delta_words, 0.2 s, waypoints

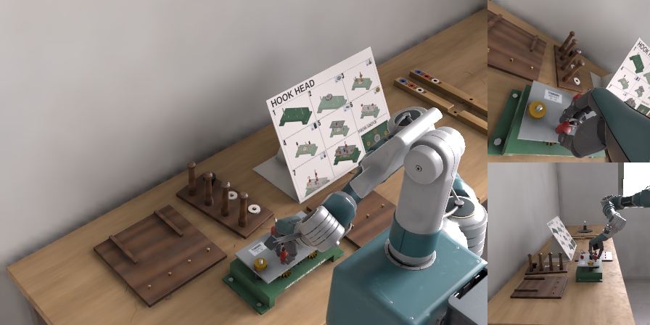R 117 1191 1074, -3 100 4, -37 -5 93, 9, tips 14 32 124, 24 57 126, 6 54 126, -10 43 56, -22 42 51. Base. Camera 1300, 1 65 76, 100 -2 0

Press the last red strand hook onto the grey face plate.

R down 6 tipaway 0 close 9t501511498i498491497m500497499r500500500l500500500 B500500500
